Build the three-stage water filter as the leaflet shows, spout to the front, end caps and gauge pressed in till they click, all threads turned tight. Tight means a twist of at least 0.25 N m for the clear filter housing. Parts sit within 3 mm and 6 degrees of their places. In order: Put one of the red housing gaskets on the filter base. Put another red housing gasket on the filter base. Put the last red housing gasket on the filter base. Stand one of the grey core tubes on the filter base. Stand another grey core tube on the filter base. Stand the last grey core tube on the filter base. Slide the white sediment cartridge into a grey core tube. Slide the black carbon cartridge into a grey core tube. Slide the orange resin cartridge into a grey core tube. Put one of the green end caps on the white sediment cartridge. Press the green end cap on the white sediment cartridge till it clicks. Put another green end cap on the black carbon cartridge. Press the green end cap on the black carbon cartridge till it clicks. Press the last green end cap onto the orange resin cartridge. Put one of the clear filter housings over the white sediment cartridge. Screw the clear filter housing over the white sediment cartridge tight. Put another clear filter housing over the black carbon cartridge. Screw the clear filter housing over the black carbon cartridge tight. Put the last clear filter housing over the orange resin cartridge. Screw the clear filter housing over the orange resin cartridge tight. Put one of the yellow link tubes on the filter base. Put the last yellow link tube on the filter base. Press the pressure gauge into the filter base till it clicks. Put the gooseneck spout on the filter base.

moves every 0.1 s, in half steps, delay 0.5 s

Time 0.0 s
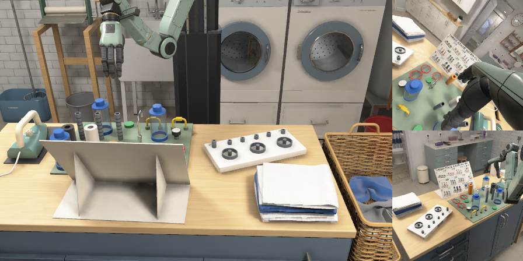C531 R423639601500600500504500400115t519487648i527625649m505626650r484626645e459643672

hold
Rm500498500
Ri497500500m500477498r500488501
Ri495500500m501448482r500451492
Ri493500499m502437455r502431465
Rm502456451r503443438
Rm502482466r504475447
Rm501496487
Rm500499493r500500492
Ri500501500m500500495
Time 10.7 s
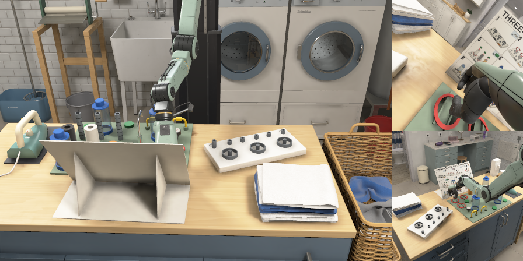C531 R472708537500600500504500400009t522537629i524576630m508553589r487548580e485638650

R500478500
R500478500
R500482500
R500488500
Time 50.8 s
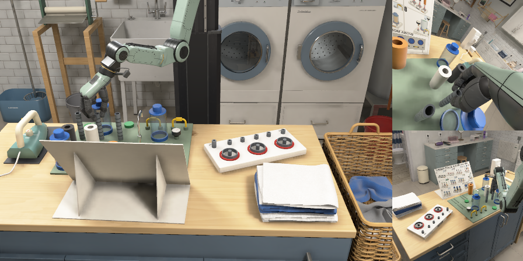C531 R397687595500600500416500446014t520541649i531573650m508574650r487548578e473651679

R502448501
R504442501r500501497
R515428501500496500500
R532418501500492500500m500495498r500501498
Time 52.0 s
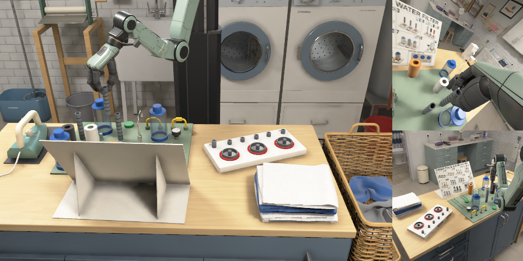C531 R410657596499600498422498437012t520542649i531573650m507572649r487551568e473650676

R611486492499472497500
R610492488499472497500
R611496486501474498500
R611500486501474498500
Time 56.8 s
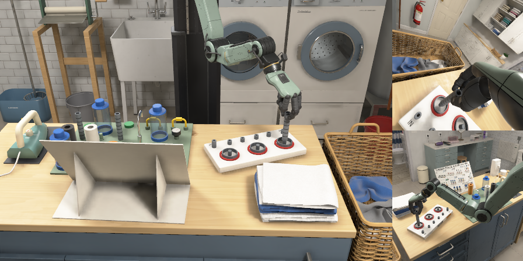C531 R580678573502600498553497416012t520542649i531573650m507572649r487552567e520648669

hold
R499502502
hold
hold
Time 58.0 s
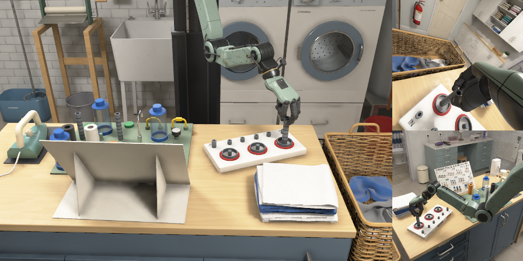C531 R579683572504600499553497415013t519541649i531573650m508573650r487552567e519649670

Rt500490500i499509500m500510500r500498506
Rt500489500i500510500m500510500r500497508
Rt500493500i500505500m500505500r500497508
Rm500501500r500499506
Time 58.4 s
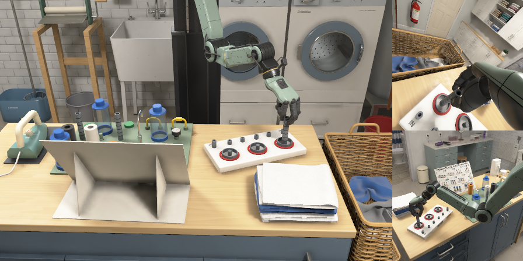C531 R579683572503600500550498414016t519539649i531575650m508575650r487552567e520649670

R501492498r500500504
R500474500t500496500i500503500m500503500
R494456500500502500500r500500501
R480452503500504500500i500503500r500500501
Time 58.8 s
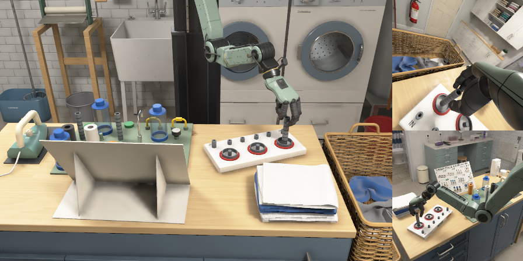C531 R579683572503600500550498413037t519529649i531585650m508585650r487549574e520649670

R458460506500508500500
R426476510502514501500
R403488510502520501500
R396496512502522501500
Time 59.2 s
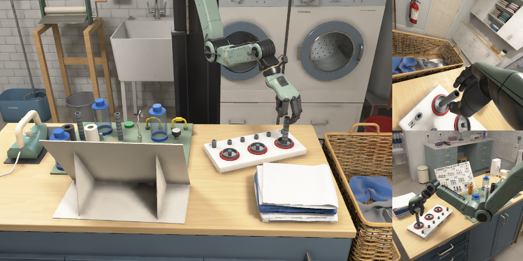C531 R579679572503600500550498413042t519526649i531587650m508587650r487548579e520648669

R395498514501522503500
R395498514501520503500
R396500512501520503500
R394500512501522503500
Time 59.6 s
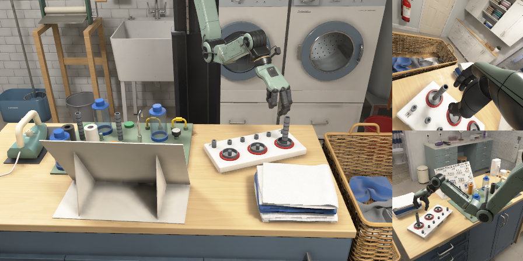C531 R567672574504600499542498409045t519524649i531589650m508589650r487548580e517650671

R394498512502522501500
R394496512502520501500
R396496512501520503500
R396496512501520503500
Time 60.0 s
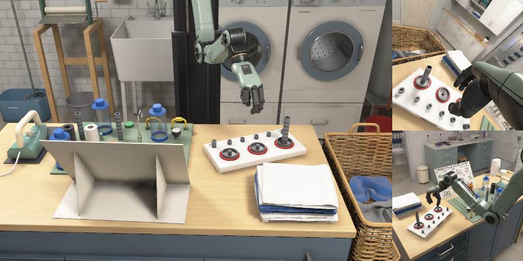C531 R544671577503600499527498404045t519524649i531589650m508589650r487548580e509653678

R396496512501520503500
R395496514501520503500
R395496514501520503500
R397496515501520503500
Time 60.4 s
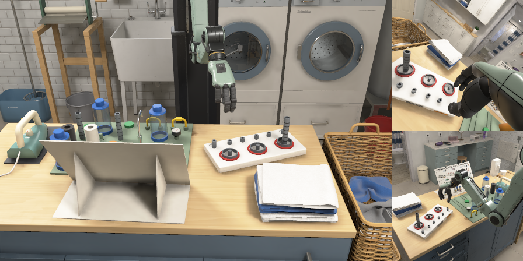C531 R521670580503600499512499401045t519524649i531589650m508589650r487548580e503656683

R397494515501520503500
R397494515501522503500
R395494516501522503500
R395496516501520503500
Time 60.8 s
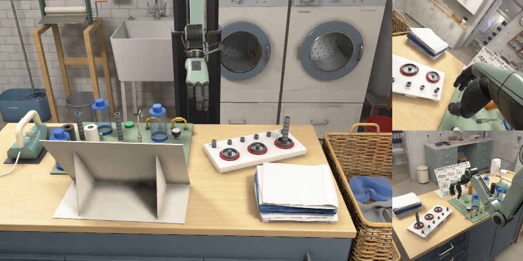C531 R498669583502600499496499400045t519524649i531589650m508589650r487548580e498656687

R397498517501520503500
R397498515501522503500
R396500512501522503500
R396502512501522503500
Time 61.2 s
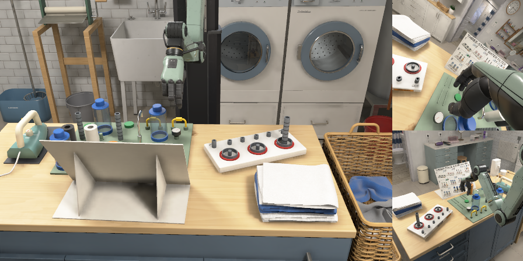C531 R472668587502600499479500402045t519524649i531589650m508589650r487548580e493656688

R396506512501522503500
R396510512501522503500
R401518510499520502500
R408528508499518502500
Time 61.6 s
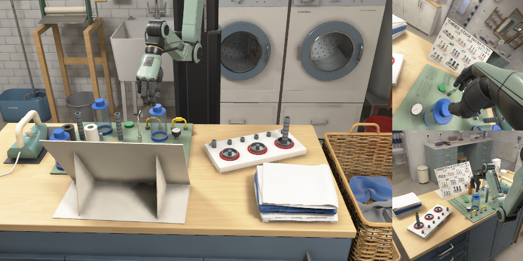C531 R452667590501600500465500406045t519524649i531589650m508589650r487548580e489656686

R425538508499516502500
R458542504499510504500
R487538500
R500520500
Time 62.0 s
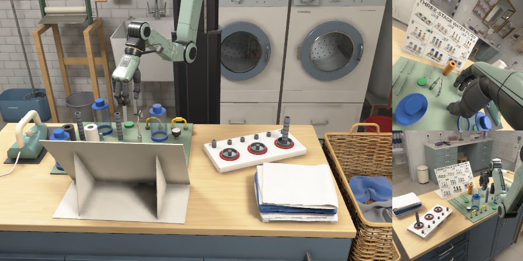C531 R429669592501600500451501413045t519524649i531589650m508589650r487548580e482654683

hold
hold
hold
hold
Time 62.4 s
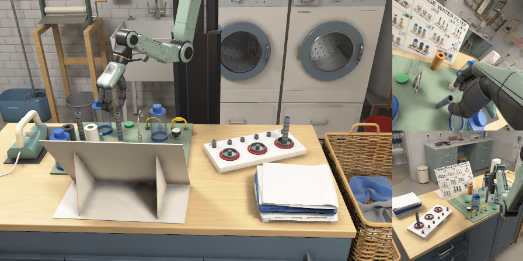C531 R416677594501600500443500418045t519524649i531589650m508589650r487548580e478653683

hold
R502516501t501504500i500496500m500497500
R502534501t501506500i500494500m500495500
R502540501t500506500i500494500m500495500
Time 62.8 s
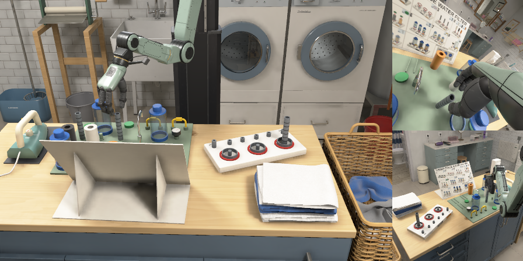C531 R416679594500600500443500418045t519524649i531589650m508589650r487548580e479654684

R500534500t500505500i500494500m500495500
R500520500t500504500i500494500m500495500
Rt500504500i500494500m500495500
R502500501t500504500i500494500m500495500
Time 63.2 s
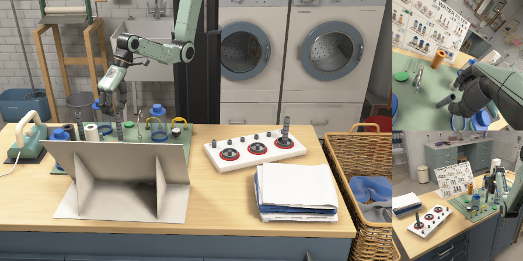C531 R416681594500600500443500418041t519526649i531586650m508587650r487548580e479654685

Rt500504500i500494500m500495500
R500500500t500504500i500493500m500495500
Rt500505500i500493500m500495500
Rt500505500i500493499m500495500
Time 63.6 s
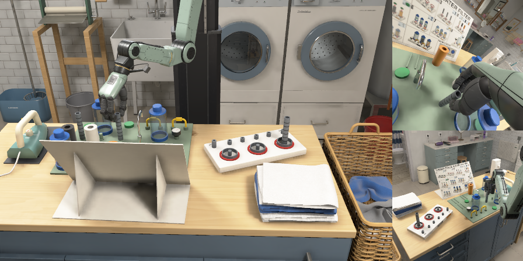C531 R416687594500600500443500418027t520533649i531578650m508580650r487548580e481655686

Rt500502500i500497499m500499500
Rt501508497i499496498m500498498r500500499
Rt501514495i498494497m499495497r500500496
Rt502517495i498492497m499493497
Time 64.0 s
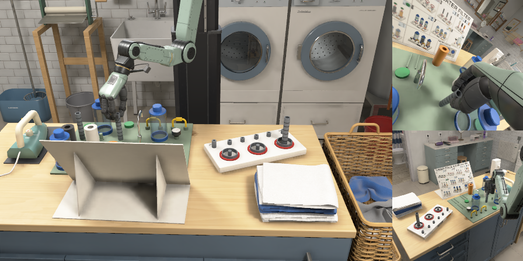C531 R417687594500600500443500418016t520537649i531571651m508574650r487548580e481655687

Rr500500496
Rt502514496r500500497
Rr500500497
R500496500r500501497
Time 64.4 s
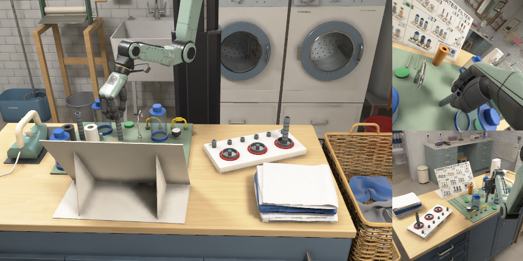C531 R416687594500600500443500418013t519538649i531568650m508572650r487548579e481655687

R500478500
R500458500r500501497
R500448500
R502444501r500501497
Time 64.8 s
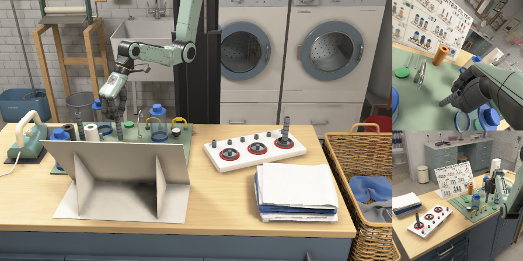C531 R416687594500600500443500418012t519540648i531568650m508572650r487548574e481655687

R509432499
R516418497503496499500
R534412493503492499500m500493497r500501499
R555414489501490498500
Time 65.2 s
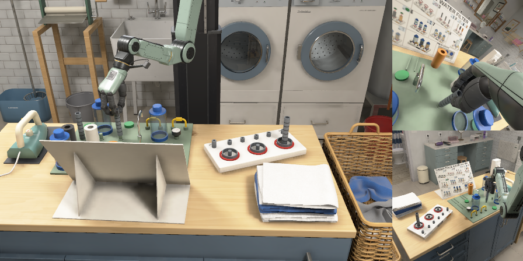C531 R416681594500600499443499418012t519540648i531568650m508572650r487550570e480654686

R574426488500486500500
R588440484500484500500
R595456483501482498500
R600468480501480498500
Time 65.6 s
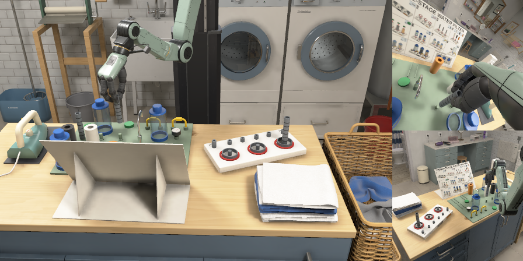C531 R419665594500600500444500417011t519540648i531568650m508572650r487551568e477653681

R605480480501478498500
R605490478501478498500
R606500476501480498500
R606506476501480498500
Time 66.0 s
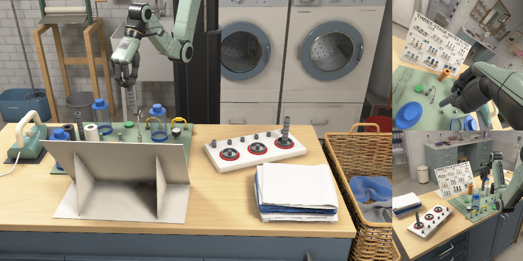C531 R436650591499600499453499412012t519540648i531568650m508572650r487551567e478651676

R605510478500480500500
R603514477498480499500
R604518475499480497500
R602520476501480498500
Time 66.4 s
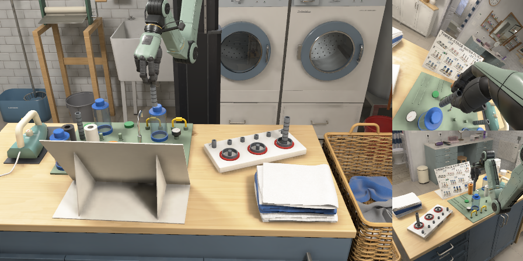C531 R458646586499600499467499405012t519540648i531568650m508572650r487551567e484651673

R602522476498480499500
R602526476498480499500t503514496i498492497m500492497
R600528476498480499500
R600528476498480499500
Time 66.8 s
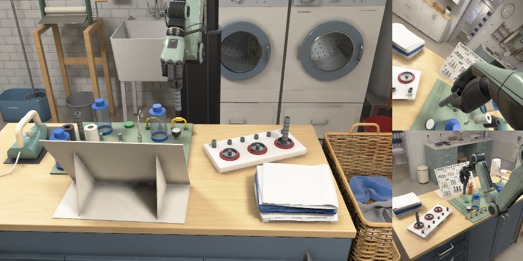C531 R481649581499600499482499402012t519540648i531568650m508572650r487551567e492652672

R600530476499480497500
R598532475499480497500
R598532475498480499500
R600532476498482499500
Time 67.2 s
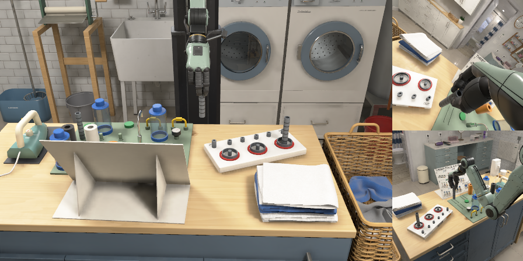C531 R504654575499600499497499400012t519539648i531568650m508572650r487551567e499652672

R598532475498482499500
R593536476498482499500
R580540477496484499500
R561544483496486499500
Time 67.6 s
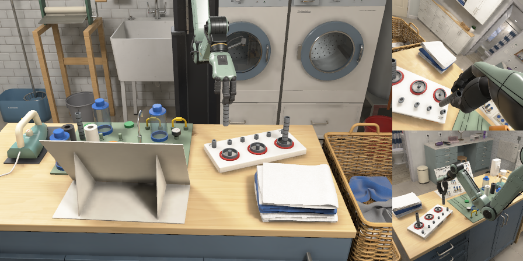C531 R528662569499600499514499401012t520539648i531568650m508572650r487551567e506651670

R533540490
R511530498499498497500
R500518500
hold
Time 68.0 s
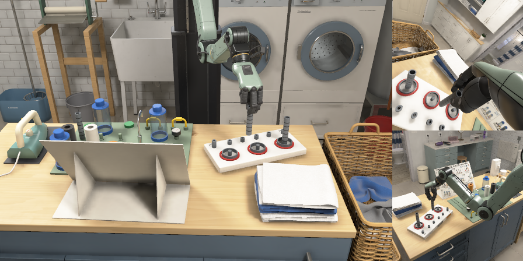C531 R547668565498600498525499403012t520539648i531568650m508572650r487551567e511649668

hold
hold
hold
hold
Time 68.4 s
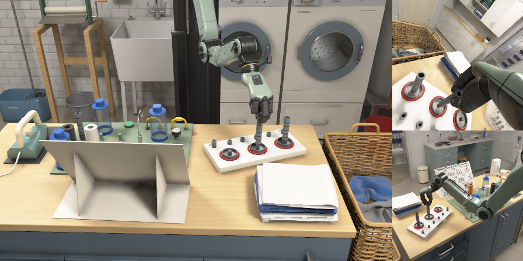C531 R553676563499600497530498405012t520539648i531568650m508572650r487551567e514649668

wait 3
R497502501
hold
R500502500
R500504500
R500504500
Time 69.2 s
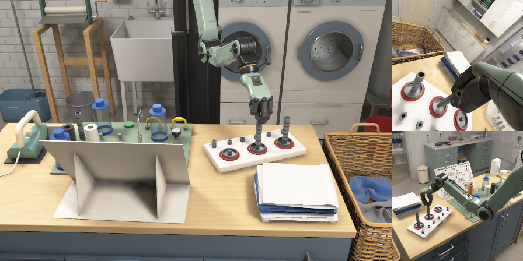C531 R553677563499600497530497405012t520539648i531568650m508572650r487551567e513649668

R500506500
R500510500
R500514500
R500516500
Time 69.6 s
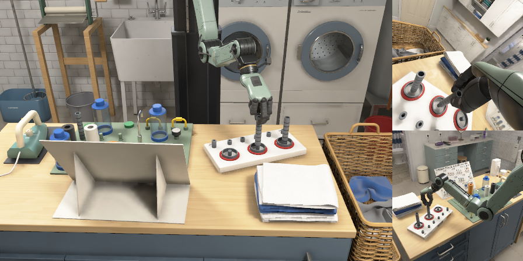C531 R553677563499600497530497405012t520539648i531568650m508572650r487551567e513649669

R500516500
R500516500
R500514500
R500508500
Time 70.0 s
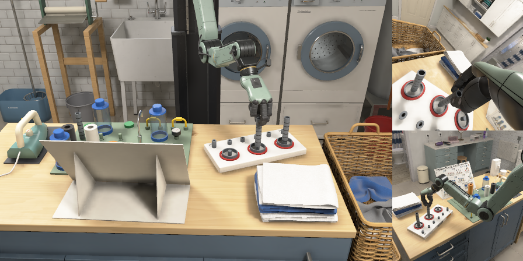C531 R553679563499600497530497405012t520539648i531568650m508572650r487551567e513650669

hold
hold
hold
hold
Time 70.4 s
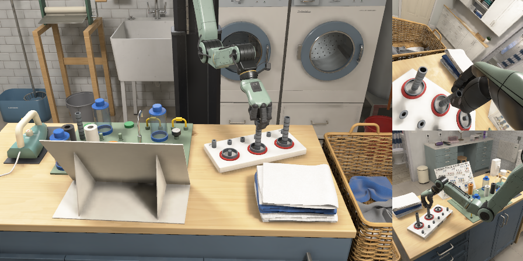C531 R553683563499600497530498405012t520539648i531568650m508572650r487551567e513650670

R500500500500502500500t501507498i499496499m500496498
Rt501500500i500499500m500499500
R500500500500504500500t500499500i500501500m500501500
hold
R500500500500504500500i500501500m500501500
Rt500499500i500501500m500501500
R500500500500502500500t500495500i500506500m500505500r500500501
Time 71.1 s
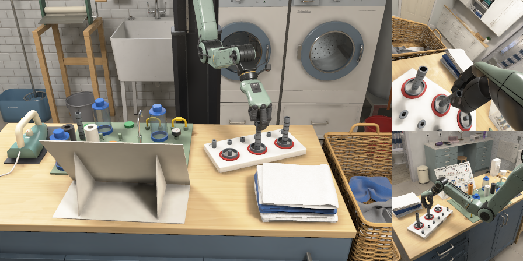C531 R553683563499600497529497404012t520539649i531568650m509572650r487551567e513650670

Rt500491499i500513499m500510499r500498506
Rt500490500i499514500m500511500r500499506
Rt500495500i499509500m500506500r500499507
Rr500499506
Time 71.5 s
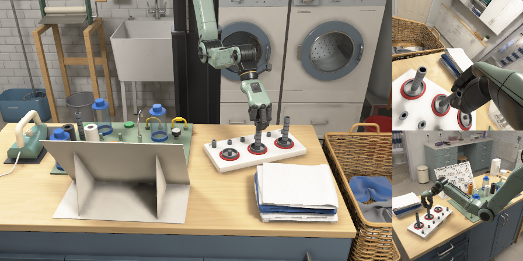C531 R553683563499600497527497404015t520537649i531570650m509573650r487551567e513650670

R500494500t500499500i500501500m500501500r500498505
R500474500t500496500i500504500m500504500r500499503
R496458501
R477456505500502500500
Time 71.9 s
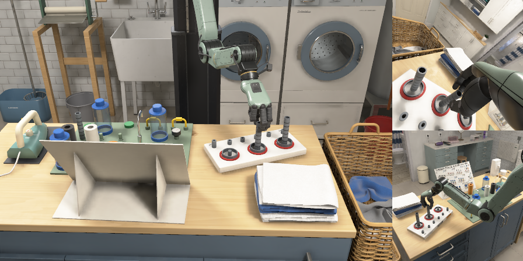C531 R553683563499600497526497403034t519529648i531582650m509583649r487550572e513650670

R454462511502506501500
R424474516502510501500
R406484520500510500500
R397492521500512500500
